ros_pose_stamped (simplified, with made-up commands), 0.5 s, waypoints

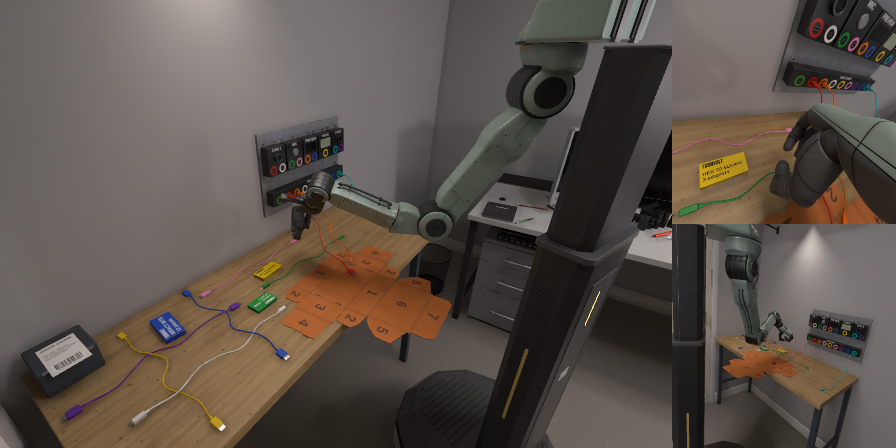R 561 437 135, 10 24 -97, 93 -38 0, 9, tips 22 36 128, 24 77 131, 8 53 89, -14 48 80. Base. Camera -363 879 689, 74 -50 -45, -56 -83 0
pose: {position: {x: 0.5609, y: 0.4366, z: 0.1349}, orientation: {x: -0.823, y: -0.553, z: -0.108, w: 0.073}}
gripper: {position: 0.0091}
thumb: {thumb_x: 0.0224, thumb_y: 0.0364, thumb_z: 0.1284}
index: {index_x: 0.0235, index_y: 0.0766, index_z: 0.1305}
middle: {middle_x: 0.0083, middle_y: 0.0527, middle_z: 0.0893}
ring: {ring_x: -0.0136, ring_y: 0.0485, ring_z: 0.0796}
base: {forward: 0.0000, left: 0.0000, turn_left: 0.000}

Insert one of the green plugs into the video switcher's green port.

pose: {position: {x: 0.5303, y: 0.5437, z: 0.0426}, orientation: {x: -0.623, y: -0.776, z: -0.057, w: 0.076}}
gripper: {position: 0.0089}
thumb: {thumb_x: 0.0225, thumb_y: 0.0358, thumb_z: 0.1289}
index: {index_x: 0.0234, index_y: 0.0764, index_z: 0.1308}
middle: {middle_x: 0.0082, middle_y: 0.0530, middle_z: 0.0893}
ring: {ring_x: -0.0137, ring_y: 0.0479, ring_z: 0.0793}
base: {forward: 0.0002, left: 0.0000, turn_left: 0.000}
